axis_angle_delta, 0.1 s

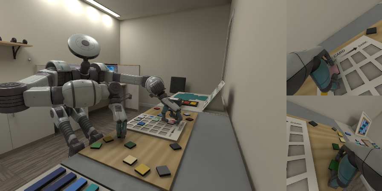R 758 -210 14, 0 0 -100, 79 -61 0, 26, tips 25 26 133, 25 91 135, 8 54 93. L 916 95 23, 0 0 -100, -99 -13 0, 19, tips 25 -30 134, 26 -84 136, 9 -55 79. Base. Camera 1230 -721 368, -54 82 -19, 83 55 3

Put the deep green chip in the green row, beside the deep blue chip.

right position: 0.0 0.0 0.0; gripper: 2.0; thumb: 0.0 0.5 0.0; index: 0.1 -0.5 0.0; middle: 0.0 0.0 0.0
left position: 0.0 0.0 -0.2; rotation: 0.56 0.83 -0.02 0.2; gripper: 1.6; thumb: 0.0 -0.1 0.0; index: 0.0 0.2 0.0; middle: 0.0 0.0 0.0
base: 0.0 0.0 0.0
